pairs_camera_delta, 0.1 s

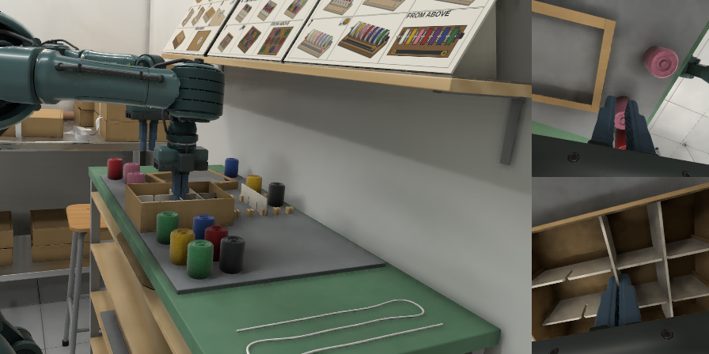R -195 53 1121, -9 97 22, 89 -3 46, 1. L -316 -83 1331, -10 97 22, -80 6 -60, 13. Base. Camera 369, 9 -97 -22

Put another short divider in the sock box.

R: position x=+0 y=+0 z=+0 rotation rx=-0.1 ry=+0.0 rz=-0.1 grip=+14 | L: position x=+0 y=+0 z=+0
